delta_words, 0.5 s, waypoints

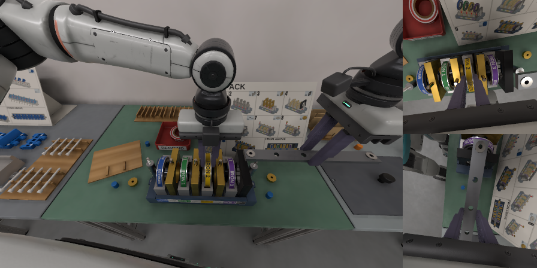R 283 287 204, 0 100 0, 3 0 100, 32. L 19 332 211, 0 100 0, 100 0 -3, 18. Base. Head 10 46. Camera 477, 0 72 70, 100 0 0

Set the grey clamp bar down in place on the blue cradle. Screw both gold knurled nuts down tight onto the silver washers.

R up 3 near 1 tipaway 0 close 32 L down 20 near 1 tipaway 0 close 18 B500500500 E500500
